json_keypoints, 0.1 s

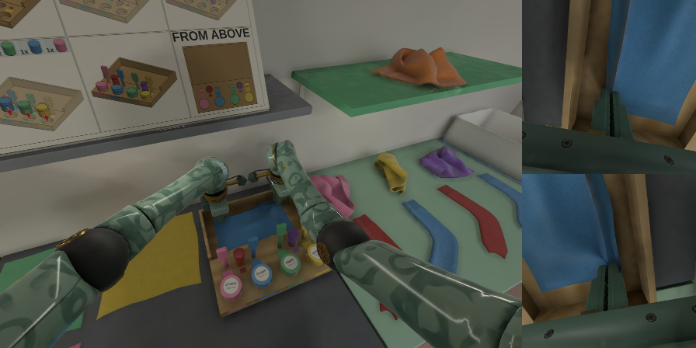R 605 -174 35, 4 0 -100, 99 15 4, 2. L 575 24 34, 3 0 -100, -99 -14 -3, 2. Base. Head -12 42. Camera 149 -18 598, 73 -16 -67, -21 -98 0
{"right": {"points": [600.8, -174.0, 154.5, 594.7, -175.2, 34.2, 616.3, -172.0, 35.1]}, "left": {"points": [570.9, 23.4, 153.5, 563.6, 22.2, 33.2, 585.4, 25.3, 33.9]}, "base": [0.0, 0.0, 0.000], "head": [-0.211, 0.733]}

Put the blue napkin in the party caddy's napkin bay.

{"right": {"points": [606.2, -172.8, 150.9, 601.1, -174.2, 30.6, 621.5, -171.2, 31.4]}, "left": {"points": [576.5, 24.9, 149.8, 569.4, 24.0, 29.5, 591.6, 27.1, 30.3]}}
